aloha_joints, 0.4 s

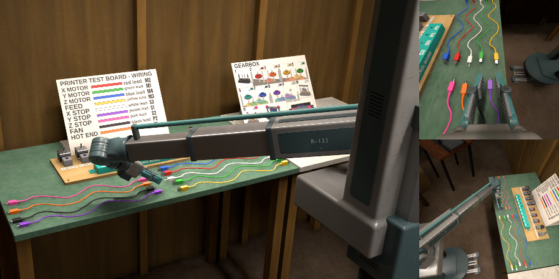R joints -45 76 210 178 -40 -113 -52, 643 398 864, 4 -81 -59, -100 -5 0, 24. Torso joints 708. Base. Camera -798 1046 1691, 79 -47 -40, -49 -87 4
[-0.782, 1.334, 0.210, 0.178, -0.706, -1.967, -0.899, 0.25, 0.708, 0.000, 0.000, 0.000]

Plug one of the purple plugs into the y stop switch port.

[-0.778, 1.290, 0.214, 0.183, -0.683, -1.926, -0.857, 0.25, 0.708, 0.000, 0.000, 0.000]
